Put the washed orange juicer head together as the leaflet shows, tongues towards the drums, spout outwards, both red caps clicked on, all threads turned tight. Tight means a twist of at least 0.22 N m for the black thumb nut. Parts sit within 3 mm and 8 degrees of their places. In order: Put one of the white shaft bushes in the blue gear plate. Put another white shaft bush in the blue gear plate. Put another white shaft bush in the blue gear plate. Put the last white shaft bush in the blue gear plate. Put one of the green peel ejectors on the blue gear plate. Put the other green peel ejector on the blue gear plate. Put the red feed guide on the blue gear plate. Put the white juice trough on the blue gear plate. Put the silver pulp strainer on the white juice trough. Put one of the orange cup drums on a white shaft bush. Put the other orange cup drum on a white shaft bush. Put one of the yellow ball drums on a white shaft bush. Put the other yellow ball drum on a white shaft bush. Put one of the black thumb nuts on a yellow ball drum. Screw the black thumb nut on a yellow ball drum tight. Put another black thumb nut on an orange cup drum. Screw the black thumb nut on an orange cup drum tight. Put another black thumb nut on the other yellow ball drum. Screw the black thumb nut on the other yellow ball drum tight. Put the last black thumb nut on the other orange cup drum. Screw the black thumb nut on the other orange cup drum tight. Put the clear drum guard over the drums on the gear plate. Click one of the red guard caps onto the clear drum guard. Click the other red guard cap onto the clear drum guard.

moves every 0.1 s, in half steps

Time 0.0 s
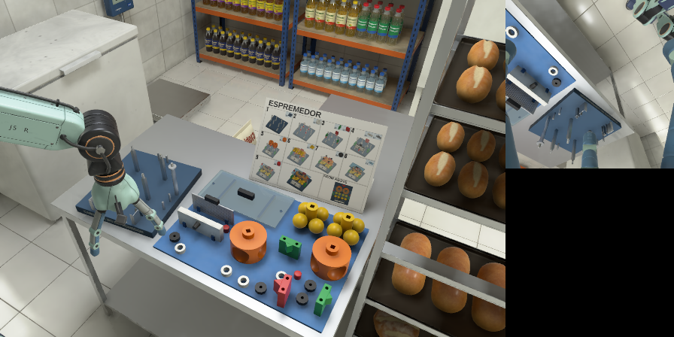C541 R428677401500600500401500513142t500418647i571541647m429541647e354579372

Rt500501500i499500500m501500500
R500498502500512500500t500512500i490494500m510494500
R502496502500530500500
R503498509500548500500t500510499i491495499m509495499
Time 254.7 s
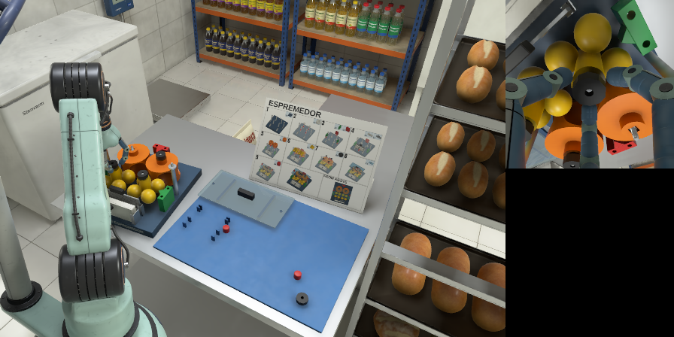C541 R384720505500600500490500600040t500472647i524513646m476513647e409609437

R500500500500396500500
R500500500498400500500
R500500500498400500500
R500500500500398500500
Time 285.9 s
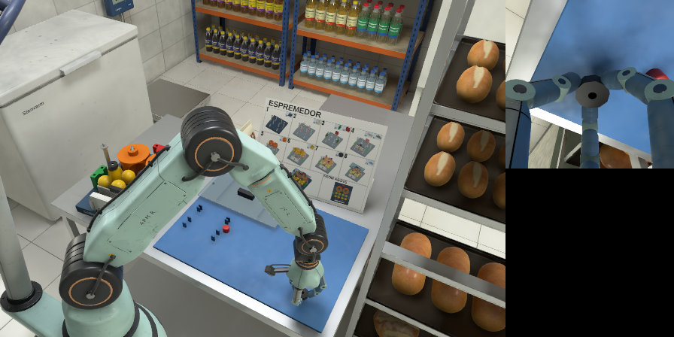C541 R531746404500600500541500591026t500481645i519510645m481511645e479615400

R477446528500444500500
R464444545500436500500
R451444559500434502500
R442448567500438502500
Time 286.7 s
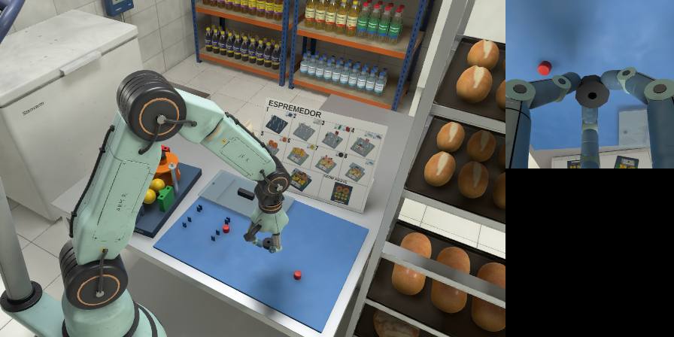C541 R508724430501600500456501590026t500481645i519511645m481511645e454600405

R431466573502456502500
R428466575500456502500
R428468577500458502500
R428472575502460500500
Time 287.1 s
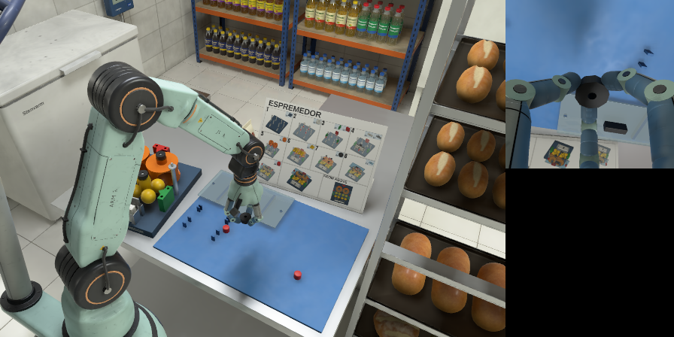C541 R492717447500600499429501570026t500481645i518511645m480510645e443596406

R429474573502460500500
R429474573502460502500
R426476575500460502500
R425478572500462502500m528485482
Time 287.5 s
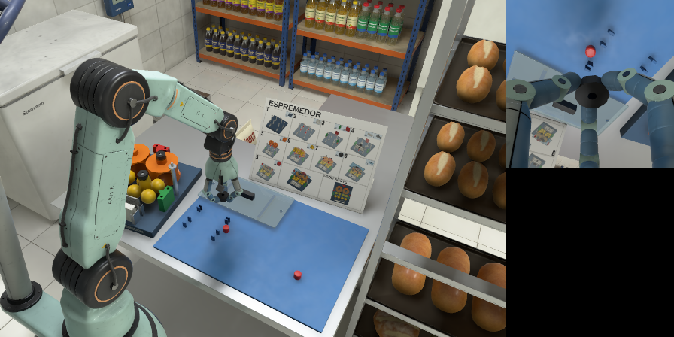C541 R476711462501600499411501545026t500481645i518511645m480510645e437594407

R425478572502462502500
R422480574502462502500
R420482574502462502500
R423484572502462502500
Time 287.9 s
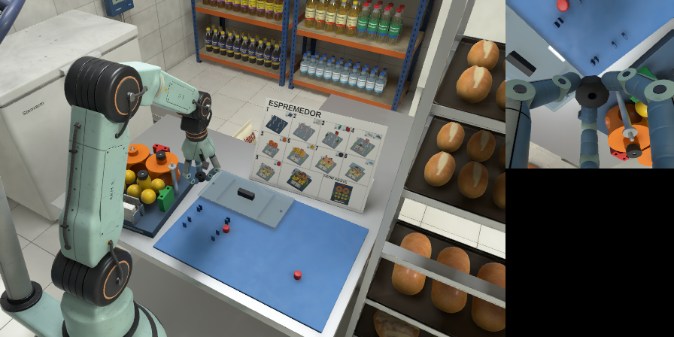C541 R458707479501600500401501517026t500481645i518511645m480511645e433595411

R423484570500460502500
R421486570500460502500
R419488571502460502500
R419490569502458500500
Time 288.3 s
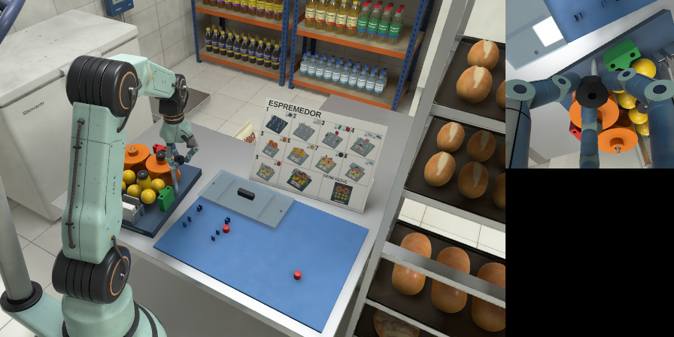C541 R441704494500600499401500486026t500481645i518511645m480511645e430598418

R419492569502456500500
R419494567502456502500
R417496567500454502500
R417498567500452502500
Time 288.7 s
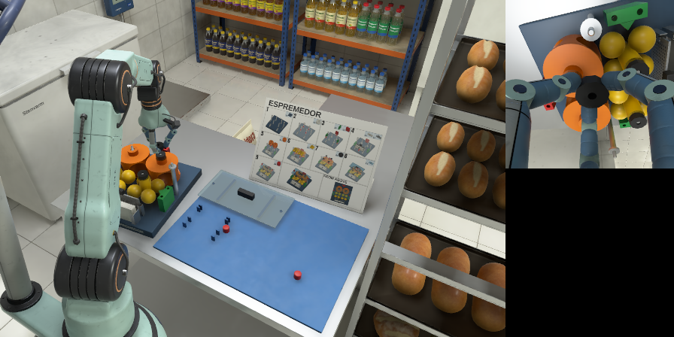C541 R423702509501600499412500452026t500481645i518511645m480511645e425603429

R415502567502448502500
R416508565502444500500
R420514561502440500500
R425522556502436500500i475486484m529485482
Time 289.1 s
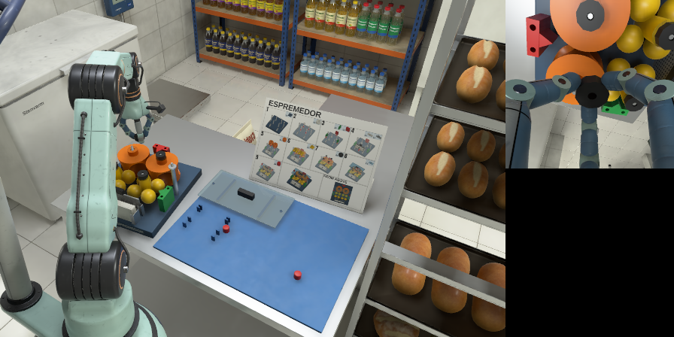C541 R404704523501600499441500419026t500481645i518511645m480511645e417612440

R437528548500434502500
R455532535500438502500
R470536521502446500500
R484534511502458500500
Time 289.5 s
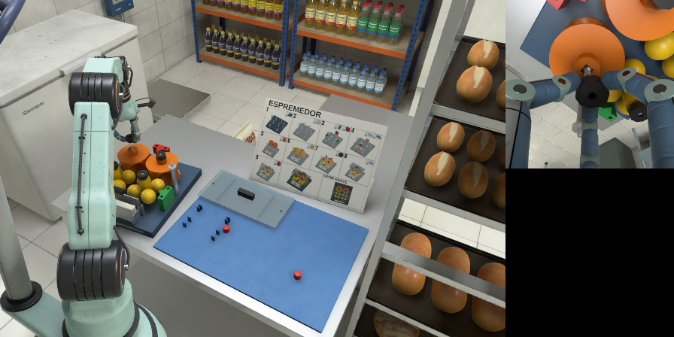C541 R395712530501600499482499402026t500481645i519511645m481511645e411621449

R493526505502472500500
R498516500502486500500
hold
R500500500
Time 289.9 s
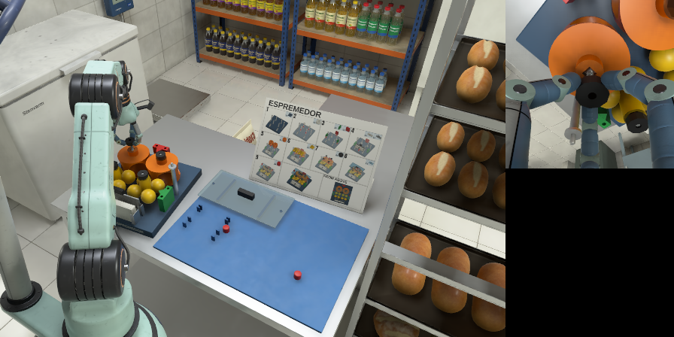C541 R395715530501600500492500400026t500481645i519511645m481511645e411622450

hold
R500502500
R502508502498500502500
R501514504496500501500
R501516504
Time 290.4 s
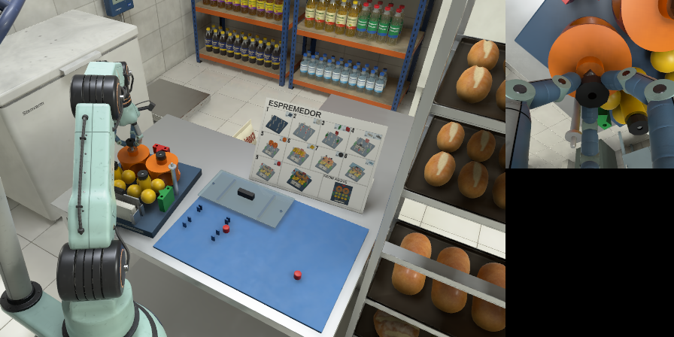C541 R395716530500600498491498400026t500481645i519511645m481511645e411624451

R500516502
R500516500
R500516500500506500500i473487484
R502510500500538500500
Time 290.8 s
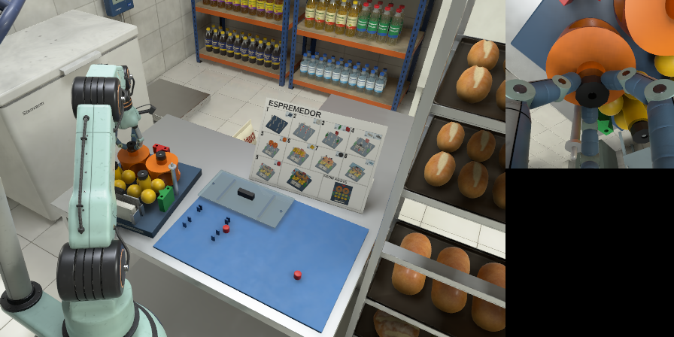C541 R395720531500600498490498401026t500481645i519511645m481511645e411626452

R502504500500570500500
R502502500500584500500
R502502498500588500500
R502502498500590500500
